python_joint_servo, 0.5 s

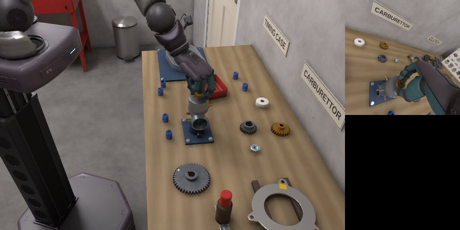R joints -58 53 -55 111 -87 -17 134, 557 94 157, 0 0 -100, 97 -23 0, 19, tips 15 30 124, 24 64 125, 6 64 125, -10 40 62, -21 40 56. Torso joints 843. Base. Camera 714 -616 687, -24 72 -65, 95 31 -2
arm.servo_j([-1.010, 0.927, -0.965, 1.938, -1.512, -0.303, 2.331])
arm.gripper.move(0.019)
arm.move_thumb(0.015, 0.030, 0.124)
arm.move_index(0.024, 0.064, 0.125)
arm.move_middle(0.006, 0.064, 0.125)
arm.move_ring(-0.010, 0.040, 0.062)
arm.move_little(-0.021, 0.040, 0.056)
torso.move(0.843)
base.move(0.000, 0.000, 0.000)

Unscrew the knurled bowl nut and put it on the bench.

arm.servo_j([-0.795, 0.972, -0.992, 1.888, -1.268, -0.904, 1.337])
arm.gripper.move(0.004)
arm.move_thumb(0.017, 0.044, 0.120)
arm.move_index(0.023, 0.058, 0.124)
arm.move_middle(0.006, 0.059, 0.123)
arm.move_ring(-0.010, 0.041, 0.058)
arm.move_little(-0.021, 0.041, 0.052)
